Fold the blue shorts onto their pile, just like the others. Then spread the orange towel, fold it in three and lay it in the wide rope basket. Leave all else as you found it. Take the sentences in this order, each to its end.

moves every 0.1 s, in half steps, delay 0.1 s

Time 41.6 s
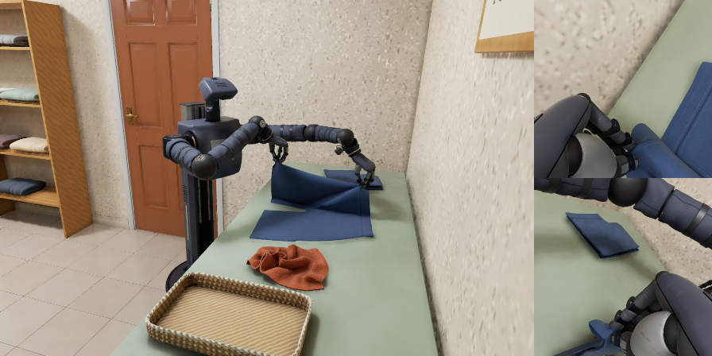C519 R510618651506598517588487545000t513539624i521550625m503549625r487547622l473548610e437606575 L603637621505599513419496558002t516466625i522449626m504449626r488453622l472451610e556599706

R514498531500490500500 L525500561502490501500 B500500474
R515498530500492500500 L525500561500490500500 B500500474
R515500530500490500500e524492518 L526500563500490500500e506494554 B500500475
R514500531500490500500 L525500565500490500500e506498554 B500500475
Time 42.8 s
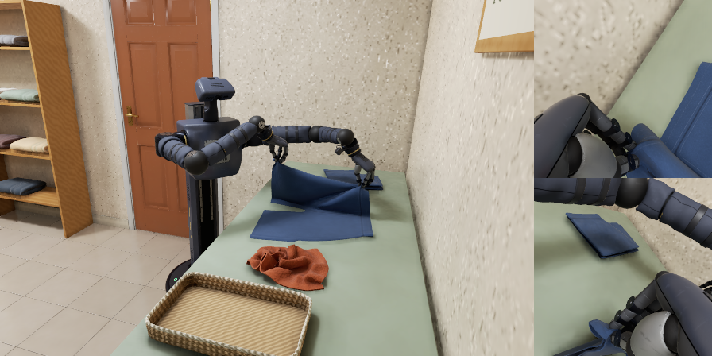C519 R510618650506598517589487545000t513539624i521550625m503549625r487547622l473548610e428605584 L602637621505599514419496558002t516466625i522449626m504449626r488453622l472451610e562601707

R514498529500490500500 L523498557500492500500 B500500478
R512498528500492500500 L522500554500490500500 B500500479
R512500528500492500500 L520500553500490500500 B500500480
R511500525500492500500 L520500553500492500500 B500500481
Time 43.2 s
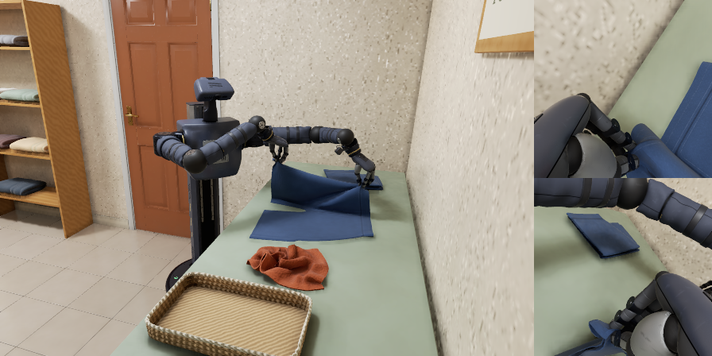C519 R510618651506598517588487545000t513539624i521550625m503549625r487547622l473548610e426604587 L603637621505599513419496558002t516466625i522449626m504449626r488453622l472451610e563602707

R512500523500492500500 L521500551500492500500 B500500482
R512498523500494500500 L520500549502492501500 B500500483
R510498522500494500500 L518498545502494501500 B500500484
R509500521500494500500 L517498542500494500500 B500500485
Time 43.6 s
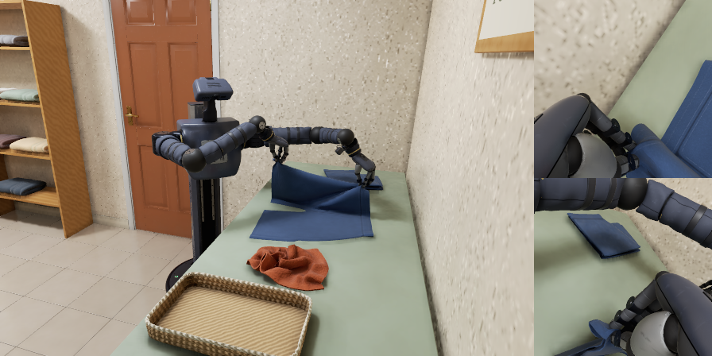C519 R510618651505598517588487545000t513539624i521550625m503549625r487547622l473548610e425604590 L603637622505599513418496557002t516466625i522449626m504449626r488453622l472451610e563602708

R510500519498494499500 L515498541500494500500 B500500486
R508498518499494497500 L515498539500494500500 B500500488
R508498518501494498500 L512500535500494500500 B500500489
R507500516500494500500 L512500532500494500500 B500500490
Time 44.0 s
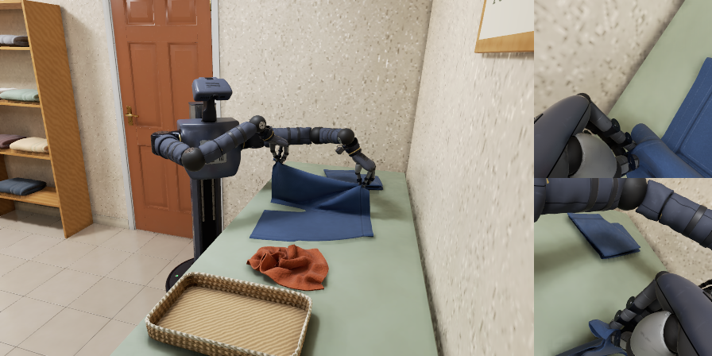C519 R510618652506598516588487546000t513539624i521550625m503549625r487547622l473548610e424604593 L604637624504599514418496557002t516466625i522449626m504449626r488453622l472451610e563603709

R506500513 L510498527500496500500 B500500491
R505500512500496500500 L511498525500496500500 B500500493
R503498511 L509500521500496500500 B500500494
R504498509500498500500 L507500520 B500500495
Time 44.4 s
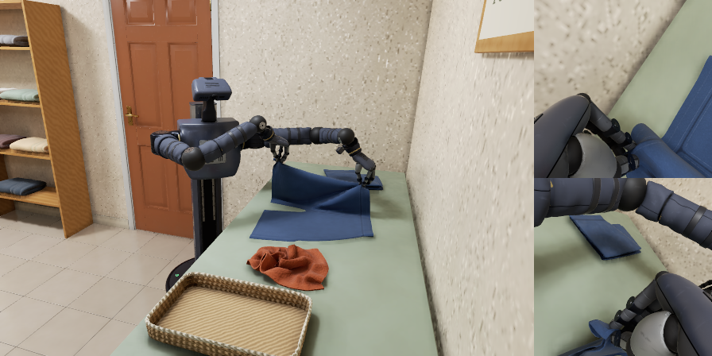C519 R511618653506598517587487547000t513539624i521550625m503549625r487547622l473548610e424604594 L604637625504599514417496556002t516466625i522449626m504449626r488453622l472451610e563603710

R503498506500498500500 L505498515500498500500 B500500496
R503500506500498500500 L505498512500498500500
R501500505500498500500 L503500511500498500500
R501500505 L503500511
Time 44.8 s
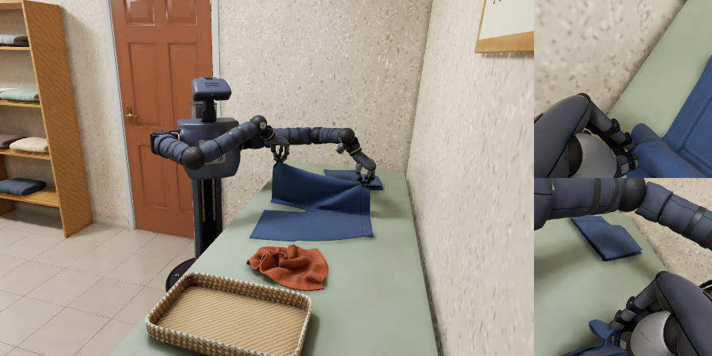C519 R511618653505598517587487547000t513539624i521550625m503549625r487547622l473548610e424604595 L605637626504599514417496556002t516466625i522449626m504449626r488453622l472451610e563603711

hold
L501498503
hold
hold
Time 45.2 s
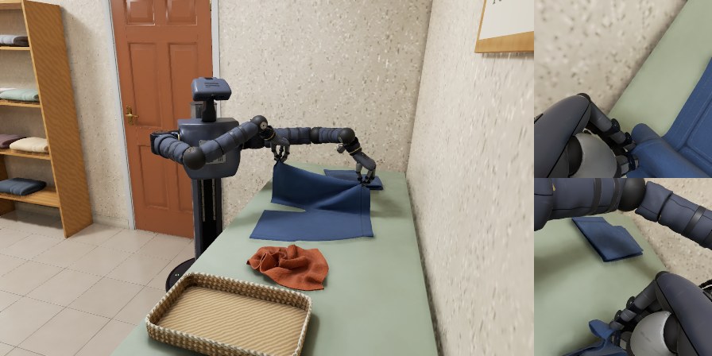C519 R511618654505598517587487548000t513539624i521550625m503549625r487547622l473548610e425604596 L605637628504599514417496555002t516466625i522449626m504449626r488453622l472451610e562603712

hold
hold
hold
hold
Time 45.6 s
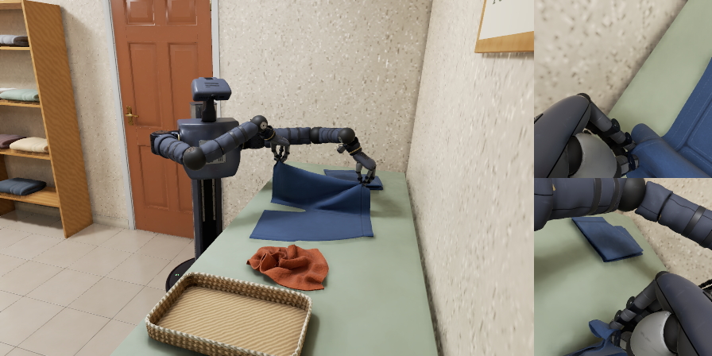C519 R511618654505598517587487548000t513539624i521550625m503549625r487547622l473548610e425604596 L605637628504599514417496555002t516466625i522449626m504449626r488453622l472451610e562603712

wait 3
R496492486e491486492 L498494492e500502500
R493486473503500499500e478472485 L494490483503500499500e502498480
R490482457504502498500e468468479 L493488473
R488482449505502499500e462470478 L493488468503502499500
